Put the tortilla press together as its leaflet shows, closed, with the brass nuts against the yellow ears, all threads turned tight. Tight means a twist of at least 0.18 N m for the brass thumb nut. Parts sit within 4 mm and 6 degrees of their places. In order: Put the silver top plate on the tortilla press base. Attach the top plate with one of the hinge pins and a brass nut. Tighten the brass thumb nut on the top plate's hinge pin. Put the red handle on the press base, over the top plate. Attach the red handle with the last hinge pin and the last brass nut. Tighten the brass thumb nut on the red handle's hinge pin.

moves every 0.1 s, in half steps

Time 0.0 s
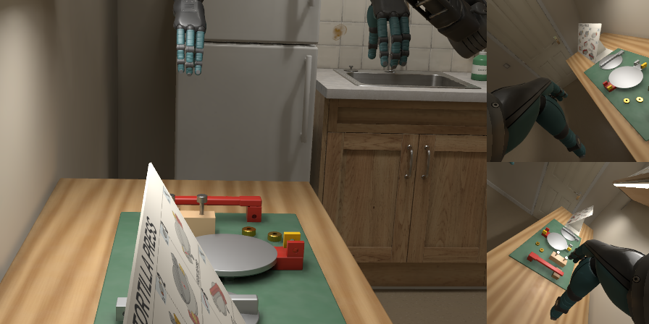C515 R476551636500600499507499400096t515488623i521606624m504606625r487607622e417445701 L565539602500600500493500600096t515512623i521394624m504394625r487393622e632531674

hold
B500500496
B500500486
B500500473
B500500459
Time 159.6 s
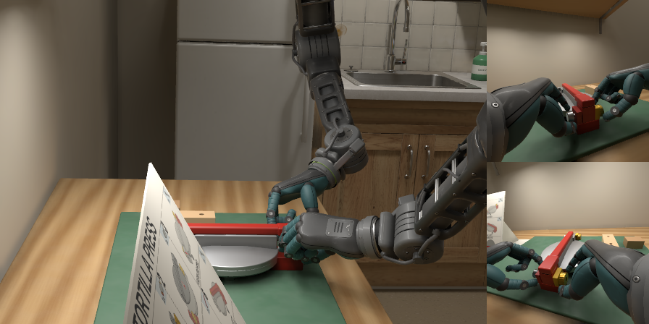C515 R524614554492574433402483494019t515523624i515570625m506544573r490540566e544544670 L526613536464573558591540507016t515475624i515432625m506457574r490459566e586524454

R507500499494500561500 L493498498503500439500
R507502502494500558500m500500501 L493498501503500442500
R507502499497500551500 L493498501505500448500
R504504499498500547500 L493498501506500455500e448474479
R504504499497500545500 L493500501504500456500
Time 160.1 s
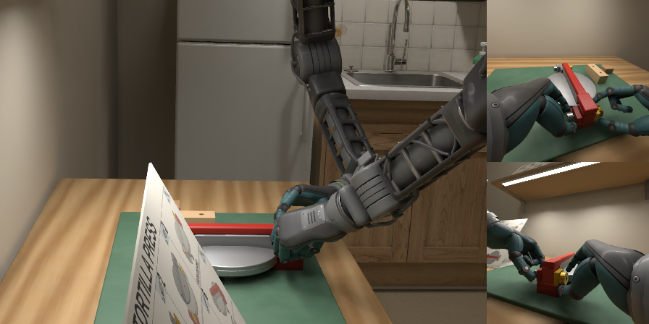C515 R525614554459559430421438495019t515523624i515570625m506544574r490540566e542549660 L526613536501579561600493507016t515475624i515432625m506457574r490459566e582515448

R503504500496500544500 L492502499503500455500
R503504500496500544500 L496502501504500454500e383454490
R502504499497498532500 L498502497503500465500
R502502499499500516500 L499504496499500483500
hold
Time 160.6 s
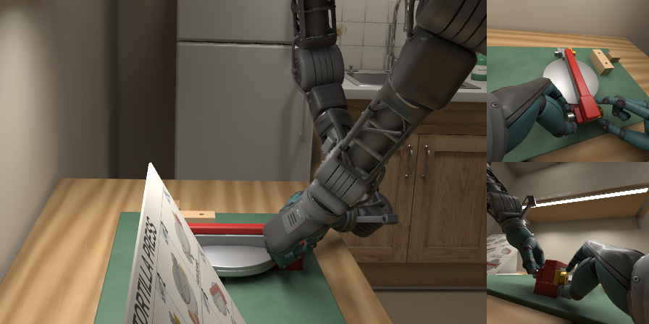C515 R525614554445543429441419496019t515523624i515570625m506544574r490540566e542552649 L526614536523575563594466506015t515475624i515432625m506457574r490459566e560507446

L500502500499500498500
hold
Rt500501500i500499500 Lt500499500i499501500
Rt500504500i500495500 Lt501496500i500504500
Lt500496500
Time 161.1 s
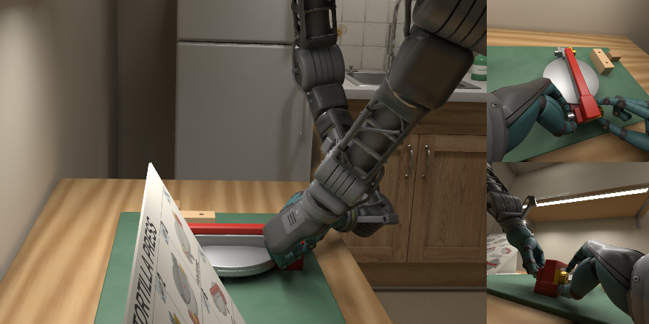C515 R525614554445543429441419496016t515525624i515568625m506544574r490540566e543552649 L526614536523575562594465507012t515473624i515435625m506457574r490459566e559507446

Rt500504500i500495500 L500500500t500496500i500505500
Rt500499500i500495500 Lt500501500i500505500
Ri500495500 Li500505500
Rt500501500i500499500 Li500505500
Rt501509499i501493498m500500499r500500499 Lt501495499i501505498
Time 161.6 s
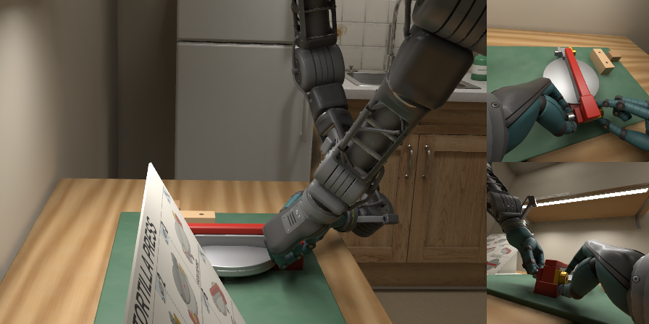C515 R525614554445543429441419496014t515525624i515564626m506544574r490540566e543552649 L526614536523575562594465507010t515474624i516441626m506457574r490459566e559507446

Rt501513497i502489496m500500497r500500497 Lt501486497i502511496m500500497r500500498
Rt501509498i501491497 Lt502479494i503516493r500500497
Rt500510498i501490498m500500497r500500497 Lt502479494i503517493m500500497
R500498500500498487500t500511498i501491498m500500497r500500497 L501498502500500513500i503518493m500500497r500500497
R497496500503500468500i501490497m500500497 L504498502499500531500m500500497r500500497
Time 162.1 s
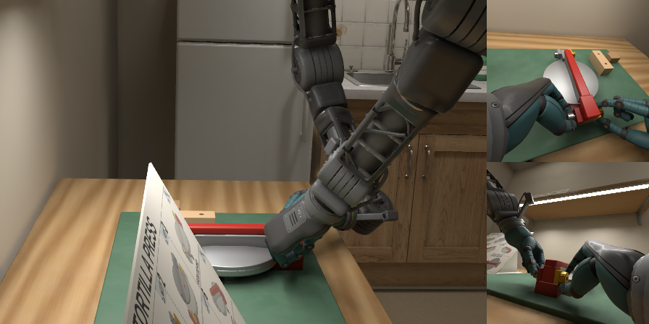C515 R525614554448547429436423496011t514527625i515562626m506544569r490540561e542552651 L526614536519576562596471507007t515471624i516442625m506456570r490459562e562508446

R496496501504500456500t502512497m500500497r500500497 L507498502498500542500m500500497
R496496501503500455500i502490497m500500497 L507498499496500546500m500500497r500500497
R494496499503500455500m500500497r500501497 L507500499496500546500
R494496499504500454500t502513497i502489497m500500497 L509502498497500548500m500500497r500499497e550528519
R493496501504500446500m500500497r500501498 L507502499496500556500e523528520
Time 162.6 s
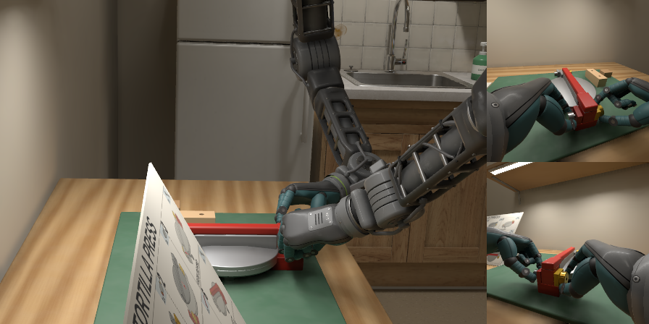C515 R524614554473567431410458494011t515527624i516562625m507544565r490541557e542548663 L526613536485579560599514507007t516470624i516441625m506456566r490459558e585517449

R493498501504500441500t502514496i502487496m500501498r500501499 L508502501495500562500m500500497r500499498
R493498501505500438500t502516496i502485495r500501499 L510504503496500564500
R493498501505500438500t502518495i502484494r500501499e519482531 L508504501496500564500
R492498499503500439500r500501499e524484522 L507506502495500562500i503519492m500499498r500499499
R493498501504500444500t503519494i503483494 L507506502496500559500
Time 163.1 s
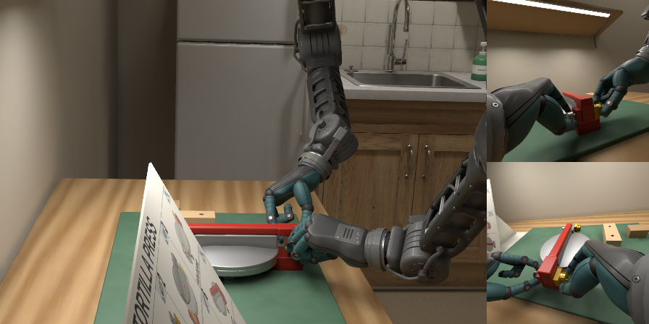C515 R524614554514574434401513494011t514527624i515562625m507545563r490543556e545543672 L527613536444560557575565506007t516470624i516441625m506455563r490458556e585528458

R493498501503500449500t503521493i503481493 L506506501496500554500
R497500500502500460500 L503506500498500540500
R500498500t504520494 L500504500498500520500
L498502501
hold
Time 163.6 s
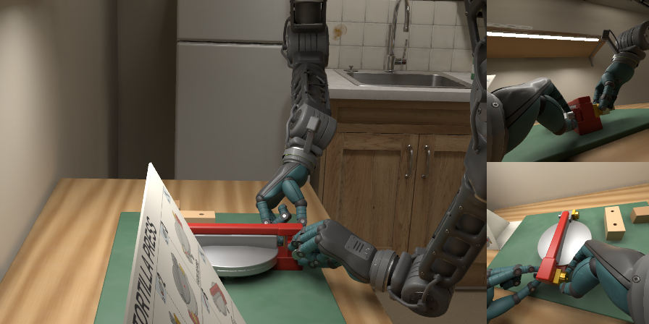C515 R524614554529570435406534494011t514528624i515563625m507545563r490543556e538543673 L527613536431546556558581505007t516470624i516441625m506455562r490457555e584536466

R500498500 Lt499481494
Rt502510497i502490497 Lt500490498i502510497
Rt499500500i500500501 Lt501500500i500501500
Rt500498500i500502500 Lt500502500i500498500
Rt500496500i500503500 Lt500504500i499496500
Rt501494500i500505499m500500502r500499503 L498500501t500506500i500493499m500500502r500501503
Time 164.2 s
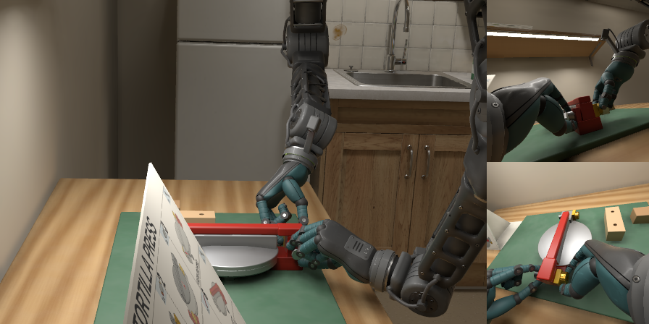C515 R524613554529570434406534494016t514525624i515566626m507545563r490543556e538543673 L527614536431546556558581505012t516473624i515437626m506455562r490457556e584536466

Rt501496500i500505499m500499506r500499505 Lt499505500i499493500m500503504r500501505
Rt501499500m500499504r500499506 Lt499504500i500496500m500500506r500501506
Ri500501500m500500506r500499506 Lm500502506r500501506
R500500500500500510500m500500505r500499505 L499498498501500489500t500498500m500500507r500501505e495490487
R503500500499500528500m500500502 L496498498502500470500t500497500r500501504
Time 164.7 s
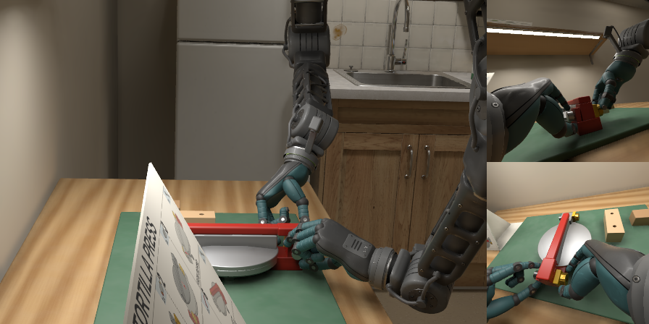C515 R523613554525571434404529494019t515523624i515571625m507544571r490541564e539543673 L527613536434550557563578505017t515476624i515432625m506457571r490459564e583535465

R506500501497500545500m500500502r500499502e557496491 L495496496503500455500
R508500501496500554500m500500502e534500489 L496496498504500446500m500499502
R508500501496500556500e496510485 L492494499504500444500
R506500498496500559500e469518476 L490494497504500441500
R507502499494500561500m499500501e469522466 L492496499505500438500
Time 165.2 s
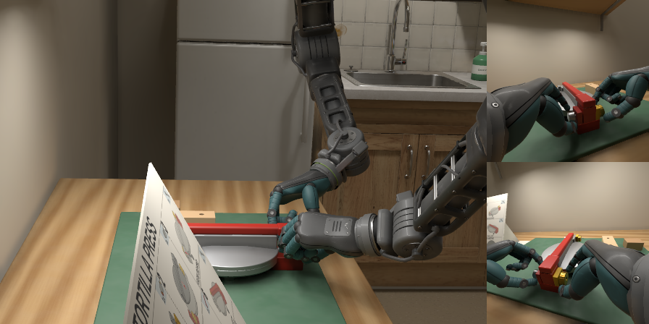C515 R524614554489573432402479494019t515523624i515571625m507544573r490540566e543544670 L526613536467574559593536507015t515475624i515432625m506456574r490460566e586523453

R507502499494500561500 L492500499505500438500
R506502501496500556500 L493500501504500444500
R506500498497500551500 L494498502505502451500e470474481
R504502499497500548500 L494498502504502454500e434470478
R503504500497500545500 L492500499504500454500
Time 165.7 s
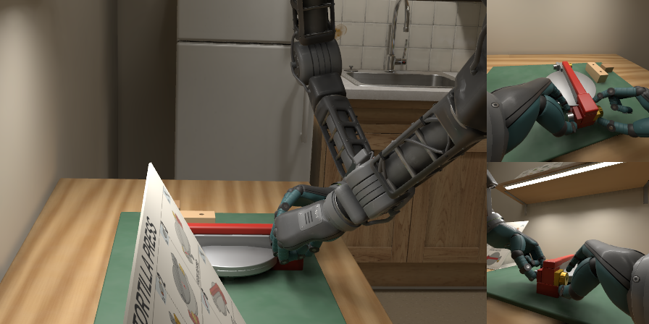C515 R524614554456556430424435495019t515523624i515571625m506544574r490540566e542549659 L526613536505579562599489506015t515475624i515432625m506456574r490460566e579514447

R503506500497500545500 L493502498503500452500
R504504499496500541500 L496502498502500458500e385456496
R502502499498500524500 L496502495500500474500
hold
hold
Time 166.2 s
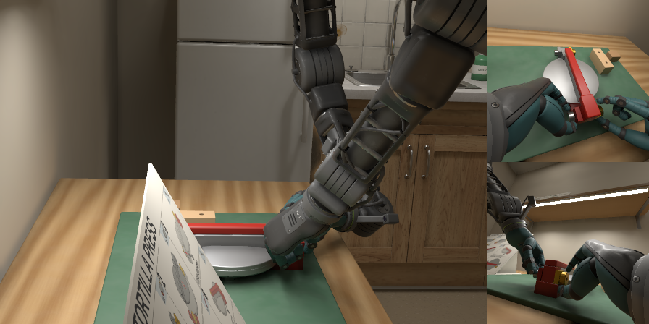C515 R525614554445544429441419496019t515523624i515571625m506544574r490540566e542552650 L526614535524574563593465506015t515475624i515432625m506456574r490460566e560506446

L498500501
hold
Rt500502500i500498500 Lt500498500i500502500
Rt500504500i500495500 Lt500495500i500505500
Rt500504500
Rt500504500i500495500 Lt500495500i500505500
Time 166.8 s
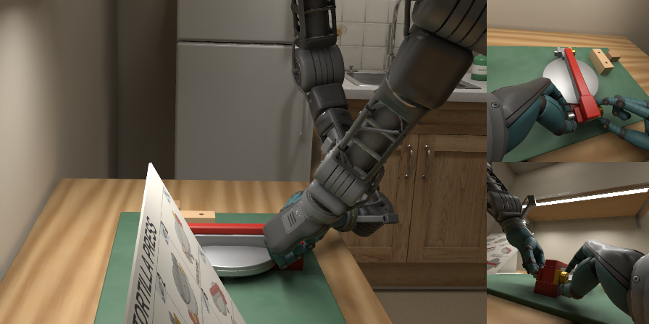C515 R525614554445544429441419496015t515526624i515567625m506544574r490540566e542552650 L526614536524574562594465506010t515472625i515436625m506456574r490460566e559507446

Rt500499500i500495500 Lt499501500i500505500
Ri500495500 Lt500501500i501505500
Rt501503499i500498499 Lt500496499i500502499
Rt501511498i501491497m500500498r500501498 Lt501487497i501508497m500500498r500500499
Rt501518495i502485494m500500497r500500497 Lt502480494i502514494m500500497r500500497
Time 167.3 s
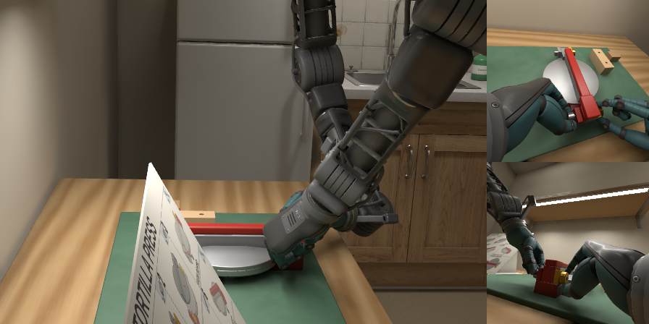C515 R525614554445544429441419496012t515526624i516563625m506544574r490540565e542552650 L526614536524574562594465506008t515471624i516440625m506456574r490460566e559507446

Rt502520494i503482493r500500497 Lt502478493i503518493m500500497
Ri503482494m500500497r500500497 Li503518493m500500497r500500497
R498498501500500487500m500500497r500500497 L501500502498498514500m500500497r500500497
R496498501503498468500m500500497r500500497 L504498502497498532500m500500497
R496496501503498455500m500500497r500500497 L506498501496498544500m500500497r500500497
